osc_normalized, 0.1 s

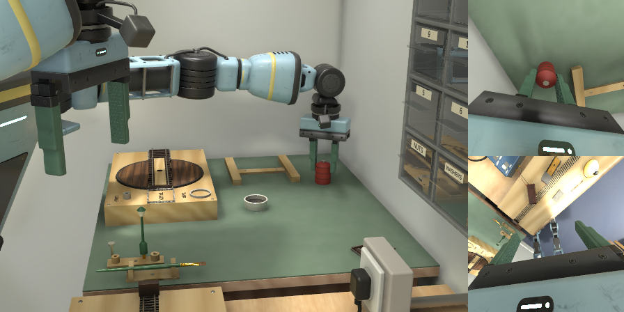R 422 -95 1119, 0 0 -100, 0 -100 0, 110. L 489 719 844, 0 0 -100, -100 1 0, 37. Base. Camera 815 -621 1316, -37 88 -31, 92 38 0

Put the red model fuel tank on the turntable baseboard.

[0.000, 0.000, 0.000, 0.000, 0.000, 0.000, -1.00, 0.001, -0.001, 0.022, 0.000, 0.000, 0.000, 0.39, 0.000, 0.000, 0.000]
